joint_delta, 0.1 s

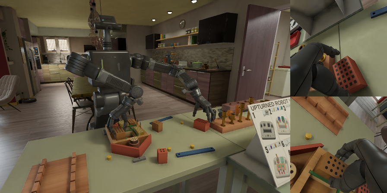R joints 93 7 -119 84 -90 98 -11, 433 -99 84, -3 0 -100, -7 -100 0, 41, tips 15 18 124, 24 74 125, 6 74 126, -10 43 55, -22 42 50. L joints 55 65 -68 91 48 -51 48, 527 417 78, 0 0 -100, -98 -20 0, 96, tips 15 10 123, 24 -102 126, 6 -104 126, -10 -40 66, -21 -39 60. Torso joints 356. Base. Camera 1147 -336 462, -84 47 -26, 49 87 -1

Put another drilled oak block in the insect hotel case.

R495498497496496496501485t500513498i499494499m501493499r500500500l501499501 Lt500500500i500498500m500500500r500500500l500500500 B500500500
